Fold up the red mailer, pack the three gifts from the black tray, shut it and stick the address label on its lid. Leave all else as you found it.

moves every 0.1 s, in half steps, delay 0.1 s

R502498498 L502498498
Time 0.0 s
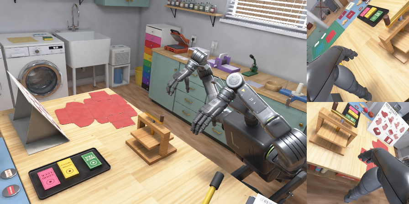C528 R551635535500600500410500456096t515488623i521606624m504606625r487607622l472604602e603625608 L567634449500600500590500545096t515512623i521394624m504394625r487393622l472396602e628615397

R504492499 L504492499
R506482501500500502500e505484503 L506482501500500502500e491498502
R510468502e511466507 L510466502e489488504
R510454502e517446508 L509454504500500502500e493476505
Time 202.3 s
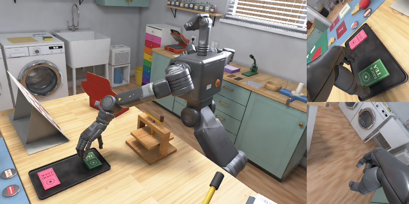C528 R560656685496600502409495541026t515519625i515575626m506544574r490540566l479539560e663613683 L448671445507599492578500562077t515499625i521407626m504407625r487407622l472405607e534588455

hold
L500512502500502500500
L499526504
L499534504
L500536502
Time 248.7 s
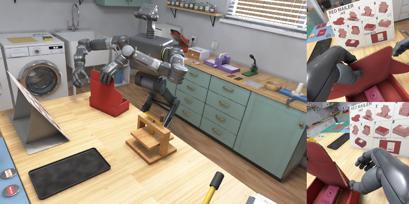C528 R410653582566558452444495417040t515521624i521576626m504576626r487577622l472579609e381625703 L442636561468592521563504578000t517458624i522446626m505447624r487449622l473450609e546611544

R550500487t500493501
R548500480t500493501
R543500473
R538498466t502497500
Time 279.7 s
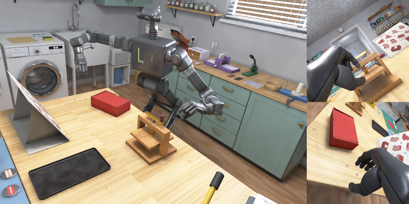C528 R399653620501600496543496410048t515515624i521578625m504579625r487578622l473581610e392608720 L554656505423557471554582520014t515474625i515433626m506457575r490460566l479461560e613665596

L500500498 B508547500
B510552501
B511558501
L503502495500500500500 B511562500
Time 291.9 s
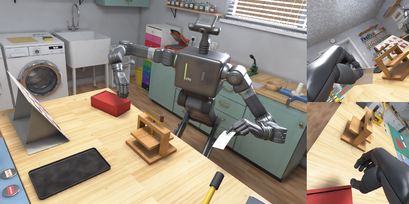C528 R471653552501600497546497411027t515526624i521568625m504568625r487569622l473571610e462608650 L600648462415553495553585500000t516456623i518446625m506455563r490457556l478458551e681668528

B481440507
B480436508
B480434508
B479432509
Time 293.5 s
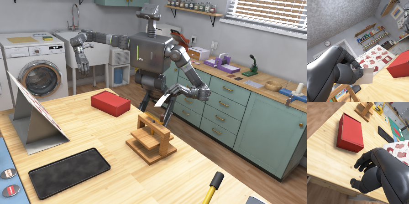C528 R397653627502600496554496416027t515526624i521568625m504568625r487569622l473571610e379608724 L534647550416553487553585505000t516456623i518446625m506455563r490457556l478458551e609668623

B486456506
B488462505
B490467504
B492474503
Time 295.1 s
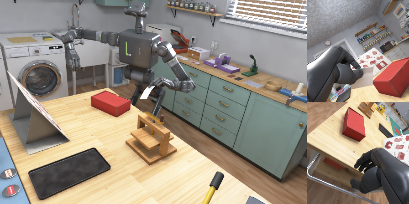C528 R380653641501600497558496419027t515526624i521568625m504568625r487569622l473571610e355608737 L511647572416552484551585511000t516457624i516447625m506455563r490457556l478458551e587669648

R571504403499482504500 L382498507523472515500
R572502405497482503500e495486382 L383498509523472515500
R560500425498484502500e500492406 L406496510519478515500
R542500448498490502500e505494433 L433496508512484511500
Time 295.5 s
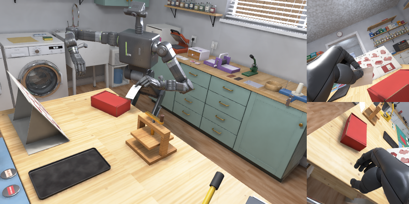C528 R393654623499600496568498426027t515526624i521568625m504568625r487569622l473571610e353606715 L489648573415547477539586532000t516457624i516447625m506455563r490457556l478458551e583672647

R531502462500492502500 L450500503510486508500e516474463
R528498465498494502500 L454494506508488508500e508476465
R529500463500492502500 L453498510508490508500e460528495
R535500452498490502500 L440498511508488508500e392586535
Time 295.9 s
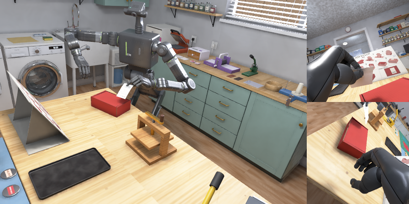C528 R401654614498600496572498431027t515526624i521568625m504568625r487569622l473571610e354605703 L477648573414544472530585542000t516457624i516447625m506455563r490457556l478458551e585668641

R546500441498488502500 L426502510512484509500e343608559
R552502430498488502500 L415504514515484507500e338588558
R555500426499486504500 L413508524511488507500e361558555
R557500427499486504500 L417512533505492503500t503490496e386536553
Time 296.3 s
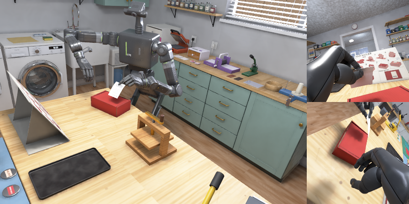C528 R409655603498600495577498436027t515526624i521568625m504568625r487569622l473571610e358605689 L463648575414541468521583551000t516457624i516447625m506455563r490457556l478458551e560685649

R551500438500488502500 L433514534
R539500453498490502500 L453512528
R522498476 L475506519500500500500
R510498492
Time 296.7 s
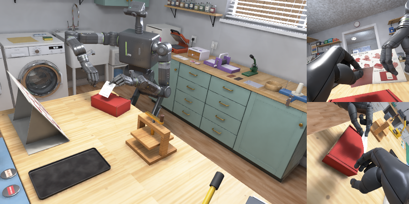C528 R418655591497600495582500443027t515526624i521568625m504568625r487569622l473571610e365606674 L449650580415540466517582554000t516457623i516447625m506455563r490457556l478458551e542690657

hold
hold
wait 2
Lt502491497
hold
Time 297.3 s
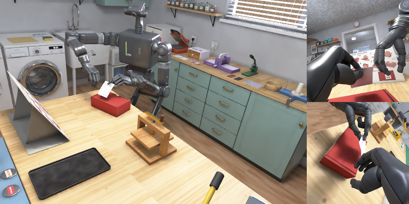C528 R420655589496600494583500444027t515526624i521568625m504568625r487569622l473571610e366606673 L448651581415540466517582554000t516457623i516447625m506455563r490457556l478458551e541690658

hold
R517498489 L500516498498504500500
R534502477 L499534496496508499500
R553504463e533496452 L499540494
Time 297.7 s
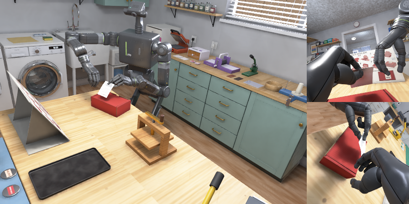C528 R420655589496600494583500444027t515526624i521568625m504568625r487569622l473571610e366606672 L447651581415540467518583553000t516457624i516447625m506455563r490457556l478458551e542690657

R561506458e538494449 L502532498498504502500
R561504458 L508528508500502502500
R553504465 L515528514
R543504471 L515528516
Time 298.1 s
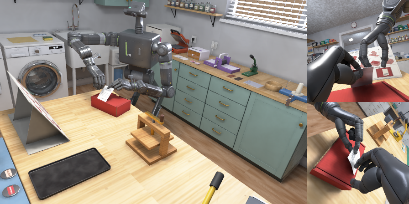C528 R431657581496600494583500444027t515526624i521568625m504568625r487569622l473571610e374605663 L448659581414539469520583552000t516457624i516447625m506455563r490457556l478458551e551689653

R536506475 L513530515
R536524477 L508530512
R538542478 L506526510
R528554486e523522479 L503516507
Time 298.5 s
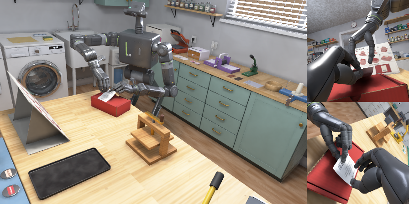C528 R439659575496600494583500444027t515526624i521568625m504568625r487569622l473571610e380607656 L450665583413539469519583552000t516457624i516447625m506455563r490457556l478458551e557687655

R513550497 L501508504
R502536502
R499526504
R498516502 L500496502
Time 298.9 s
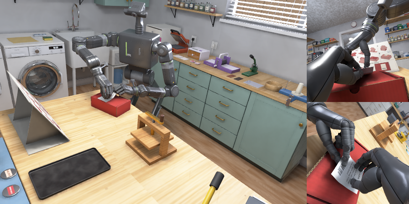C528 R443669573496600494583500444027t515526624i521568625m504568625r487569622l473571610e383611653 L451668584414539469519583552000t516457624i516447625m506455563r490457556l478458551e558687655

R497518503
R497518503i500502501
hold
hold
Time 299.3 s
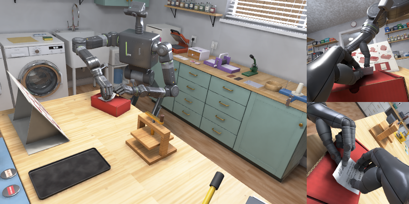C528 R443669573497600493583498444027t515525624i521566624m504568625r487569622l473571610e383612654 L451668584414540469520583552000t515458624i517447625m506455563r490457556l478458551e558687655

Rt501500501i500504502 L500498500
hold
Ri501505502
hold
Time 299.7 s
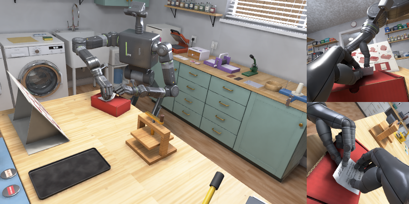C528 R443669573498600493583498444027t515525625i521566625m504568625r487569622l473571610e383612654 L450668584414540469520583552000t515458624i517447625m506455563r490457556l478458551e558687655

Ri501506501 Lt502490496i502511495
Lt501495498i501505498
Ri500507501 Lt500501500i500499500
hold
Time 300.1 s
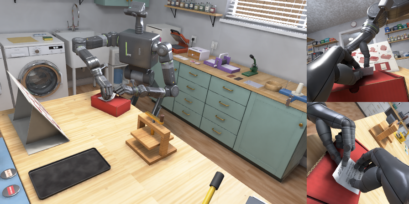C528 R443669573497600493583498444026t515526625i521566625m504568625r487569622l473571610e383612654 L450668584414540469520583552000t515458624i517447625m506455563r490457556l478458551e558687655

Lt501501500i500498500
Lt501501500i499497500
Rt501497500i500506501 Lt501502499i499495500
Lt502508499i499492500m500500502r500502504l501502503
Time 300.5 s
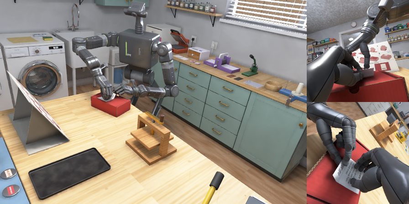C528 R443670573497600493583499444026t515527624i521568625m504568625r487569622l473571610e383612653 L450668584413539469519583552000t514462625i516446625m506455563r490457556l478458551e558687655

Lt502509499m500501507l500501503
Ri500507502 Lt502508500i499495501m500501505r500502507l500501504
Rt501497500 Lm500502505r500500504l500501502
L500500502t503503500m500501504r500500502l500500502
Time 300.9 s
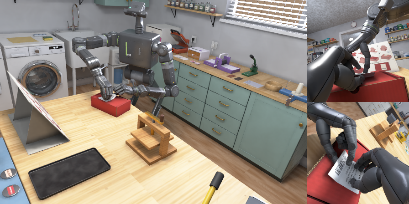C528 R443670573497600493583499444026t515526624i521567625m504568625r487569622l473571610e383612653 L451667584413539469519583552009t514471624i516438625m507456568r490459560l478459554e558687655

Rt501497501 Lt503502500r500500502l501502503
L501498504m500500502
Rt500497501 L503492507t503501501m500499502r500500502l501501503
Ri500508501 L508490512r500500502
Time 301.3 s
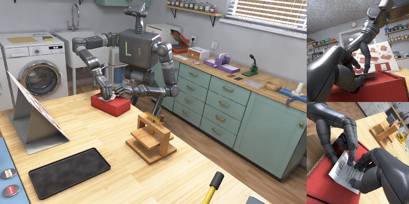C528 R443670573497600493583499444027t515526624i521567626m504568625r487569622l473571610e383612654 L451667584414539469519583551010t514472624i515437626m507458572r490459564l479461558e558687655

L512492519t504500501
Ri500508501 L517494524t505498500
L520494531t506497500
Ri500504501 L526492530t506496500
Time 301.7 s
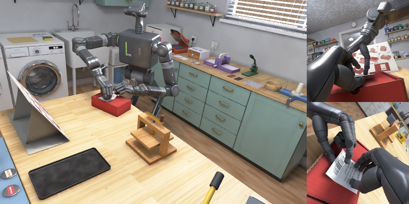C528 R443669573497600494583499444030t517525624i521571626m504568625r487569622l473571610e383612653 L452667586414540469520583552013t513474625i515437626m507457573r490459566l479461559e559687658

Rt496498500i500502500 L533488528t507495499
Rt496498501i499501500 L545486510t502497499
Rt495498501i499500500 L552484489t498499500
R497516505t497500500i500498500 L562478469t497500500
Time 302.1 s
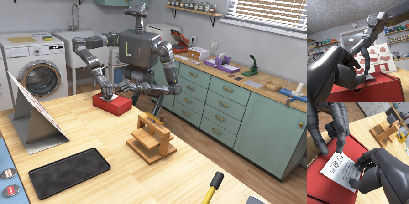C528 R443669574497600493583498444031t517525624i521573626m504568625r487569622l473571610e383612653 L458665591414539469519584552008t518470624i515437626m507457573r490459566l479461559e565686662

R501514513t498506499i500493499m500499500 L573474457
R508512520t499510497i500491498m500498499 L577472447
R512512527t500508498i500492498 L576472443
R518510529t503504500i500498500 L572476442
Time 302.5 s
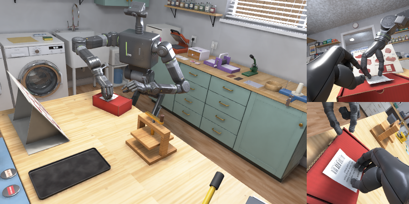C528 R443670575496600493583499444025t513528624i521568625m504567625r487569622l473571610e382612654 L472660584413539469519583552008t516470624i515437626m507457573r490459566l479461559e581676655

R516508530t501498501i501502501m500501500 L568476443
R518508531t500496501m500501501 L556480453
R515508532 L543482462
R515508532t501496501 L526488477
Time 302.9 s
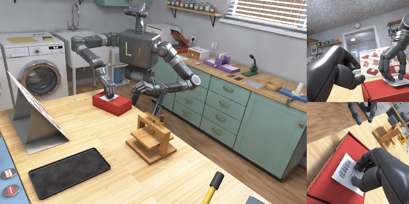C528 R447670580497600493583499444019t514532623i521564624m504567625r487569622l473571610e381611656 L486656573413539469520583552008t516470624i515437626m507457574r490459566l479461559e595660644

R515508532m500501500e495490505
R518508531i500502501e498490502
R518508531t502497501e498492502 L500498502
R513508525e500498500
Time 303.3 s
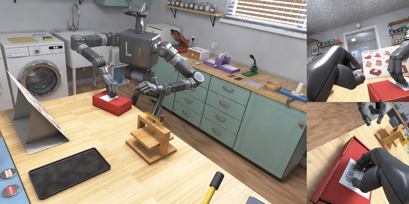C528 R450670585496600493583499444023t513529623i521566625m504568625r487569622l473571610e379609657 L489655570413539469519583552008t516470624i515437626m507457574r490459566l479461559e598655641

hold
hold
hold
hold
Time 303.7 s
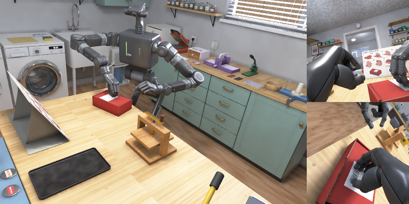C528 R452670587496600493583499444024t513528624i521566625m504568625r487569622l473571610e379608657 L489655570413539469519583552008t516470624i515437626m507457573r490459566l479461559e598654642

hold
hold
L497500503
L495500503
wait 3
